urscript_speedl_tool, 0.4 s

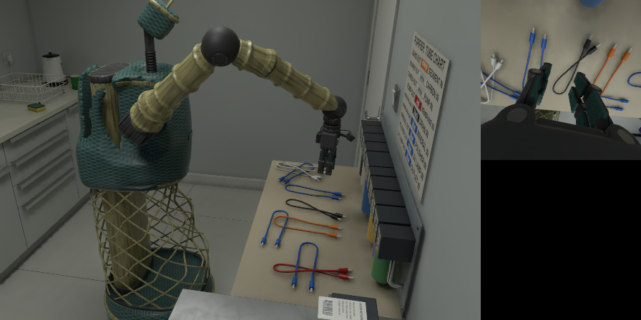R 324 689 1458, -3 100 1, -37 0 -93, 44. Base. Camera 1688, 0 41 91, 100 0 0

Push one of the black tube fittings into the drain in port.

speedl(in_tool([0.120, 0.127, 0.153, 0.00, -0.01, 0.13]), a=5)
rq_move(156)
set_base([0.000, 0.000, 0.000])
